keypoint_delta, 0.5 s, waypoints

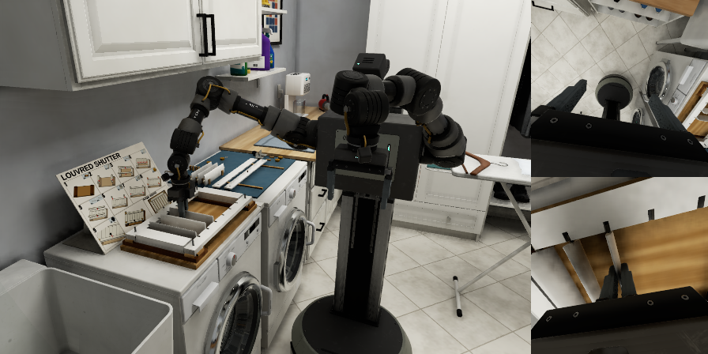R -305 634 1229, 0 100 0, 38 0 93, 8. L 210 357 772, 0 100 0, -91 0 41, 110. Base. Camera 692, 0 37 93, 100 0 0

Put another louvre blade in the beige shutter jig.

R500483500496500489505500511 L500500500 B500500500
